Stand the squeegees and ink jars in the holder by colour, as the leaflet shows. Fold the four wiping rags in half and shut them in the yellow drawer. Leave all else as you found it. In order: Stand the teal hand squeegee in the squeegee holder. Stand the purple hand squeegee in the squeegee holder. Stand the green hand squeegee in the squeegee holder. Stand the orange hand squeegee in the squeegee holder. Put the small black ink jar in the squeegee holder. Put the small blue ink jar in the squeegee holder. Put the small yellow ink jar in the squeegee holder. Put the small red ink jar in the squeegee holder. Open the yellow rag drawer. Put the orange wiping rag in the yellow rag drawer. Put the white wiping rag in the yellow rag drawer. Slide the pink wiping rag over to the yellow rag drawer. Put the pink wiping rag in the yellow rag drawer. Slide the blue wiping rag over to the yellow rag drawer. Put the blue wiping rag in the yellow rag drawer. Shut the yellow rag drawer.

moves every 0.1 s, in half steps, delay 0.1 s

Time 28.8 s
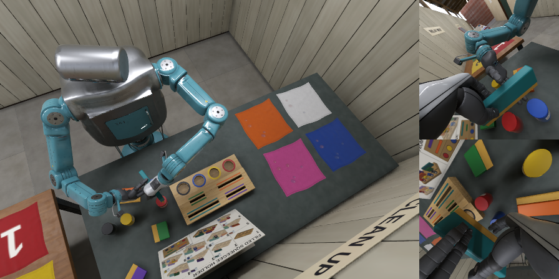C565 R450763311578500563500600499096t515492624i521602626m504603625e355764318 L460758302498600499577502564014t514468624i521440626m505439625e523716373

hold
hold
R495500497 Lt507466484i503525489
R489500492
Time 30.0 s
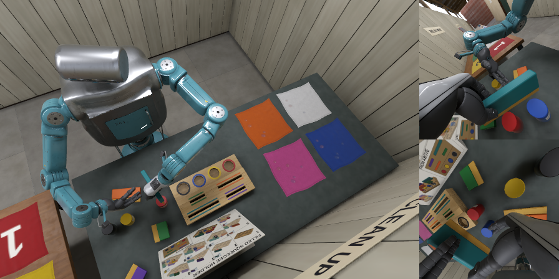C565 R437763300576503565500600495095t515492624i521601626m504603626e348759315 L460758302498600499577502564014t512468624i519440626m505439625e523716373

R494498477474484500500 L516500499500490502500
R496498476472482501500 L522502500500486500500
R498496476472482501500 L528504499500480500500e515490516
R498496476472482501500 L536502498502476500500
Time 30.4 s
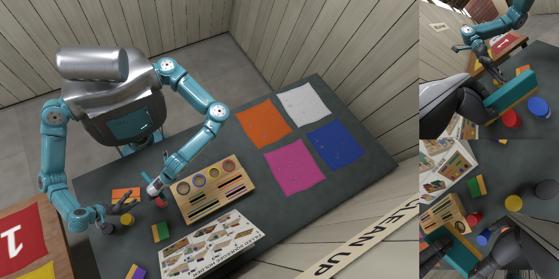C565 R435763295567517572501597476095t515492624i521601626m504603626e349755311 L463758302498600499572502569014t513468624i519440626m505439625e525716375

R496496478472482501500 L538502498502474500500
R496496478472482501500 L538504500502472500500
R498496476472482501500 L538504500500472500500
R498496476472482501500 L540504497500474500500
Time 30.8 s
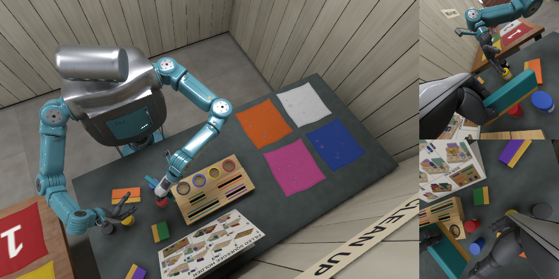C565 R434762290557532575506590457095t515492624i521601626m504603626e351751307 L471759301498600499558502582014t513468624i519440626m505439625e528714379

R496496478472484501500 L540504497500474500500
R497498480472484501500 L540504497502472500500
R496496478472482501500 L540504499502472500500
R496496478472482501500 L540504499500474500500
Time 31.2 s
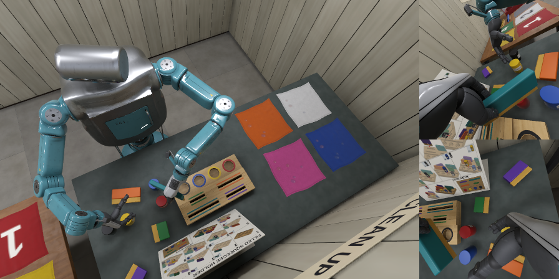C565 R433762285547548574512579440095t515492624i521601626m504603626e352747304 L480760301498600499540501592014t513468624i519440626m505439625e531714383

R496496478472482501500 L538504500500474500500
R497498480472482501500 L538504498502472500500
R497498480472482501500 L540504497502472500500
R497498480472482501500 L540504497500472500500
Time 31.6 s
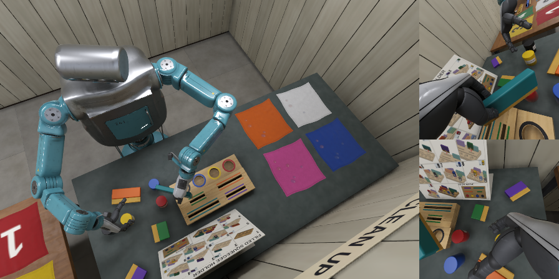C565 R432762280537564568521565427095t515492624i521601626m504603626e352744303 L488761301499600500521501598014t513468624i519440626m505439625e533714386

R497496480474484500500 L540504499500474500500
R497496480474484500500 L538504500502474500500e505492507
R497498480472482501500 L540504497502474498500
R497498480472482501500 L540502497500472498500
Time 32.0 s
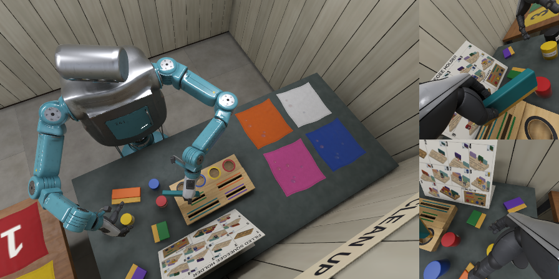C565 R431762275529576558530550419095t515492624i521601626m504603626e351742302 L497763301499600500501500600014t513468624i519440626m505439625e534714388

R497498480472482501500 L540504497500472500500
R495498481472482501500 L538504498500474500500
R495498481472482501500 L538504498500474500500
R495498481472482501500 L538504500502472500500t508466484i501525488m499511495
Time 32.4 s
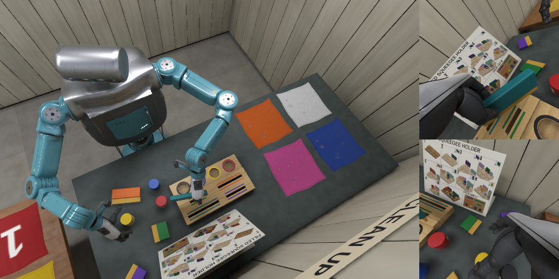C565 R429762271521588544542532415095t515492624i521601626m504603626e349741301 L505763300499600500481500598014t513468624i519440626m505439625e535714389

R497498482472482501500 L538504498502474500500
R495500483474482500500 L536506496500476500500
R495500483473482498500 L534512495500480500500t506465484i499524489m501510496
R495498481471482499500 L529518491500484500500
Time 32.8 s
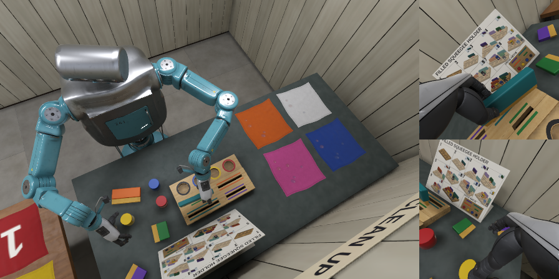C565 R428762266516595527553515417095t515492624i521601626m504603626e346740302 L514765299499600501462499592014t516468624i521440626m503440624e535714389

R495498481472484501500 L522524486500488500500
R495500481472484501500 L518528485t504465484i495520491
R495500483472482501500 L514532484500498500500
R495500483474482500500 L509534482
